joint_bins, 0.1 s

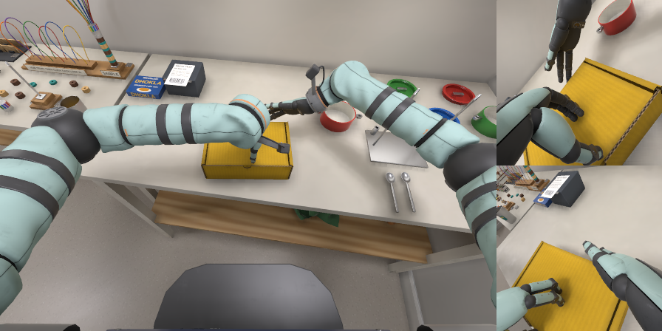R joints 59 43 -50 78 129 -76 67, 511 -62 117, -60 70 -39, 74 31 -59, 24, tips 47 87 62, 23 120 82, 3 128 86. L joints 74 30 -70 107 76 -105 114, 454 -18 91, -11 1 -99, -98 16 11, 48, tips 13 -10 105, 17 -70 106, 3 -72 105. Torso joints 259. Base. Head 0 52. Camera 124 -1 551, 53 0 -85, 0 -100 0

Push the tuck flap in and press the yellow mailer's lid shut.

128 128 128 127 128 128 128 77 128 128 128 128 128 128 128 128 128 125 128 126 131 116 130 130 191 128 128 128 128 127 128 128 127 128 128 128 128 128 128 128
